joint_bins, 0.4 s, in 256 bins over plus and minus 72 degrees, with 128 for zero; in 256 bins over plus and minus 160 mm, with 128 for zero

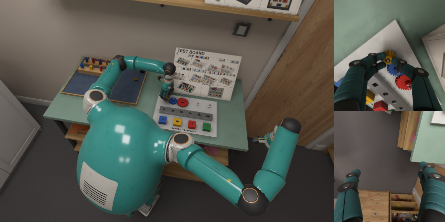R joints 104 141 -69 109 115 -98 -30, 272 -555 1013, 0 0 -100, 89 46 0, 126, tips 0 -75 146, 12 74 147, -12 74 147. L joints 106 45 -65 102 -91 96 63, 476 39 851, -2 0 -100, 96 -29 -1, 11, tips 0 13 145, 12 -15 146, -12 -14 146. Torso joints 373. Base. Camera -286 -327 1824, 54 25 -80, 49 -87 5

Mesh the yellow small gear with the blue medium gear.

128 128 128 128 128 128 128 255 128 128 128 128 128 128 128 128 128 127 128 127 128 127 127 128 0 128 128 128 128 128 128 128 128 128 128 128 128 128
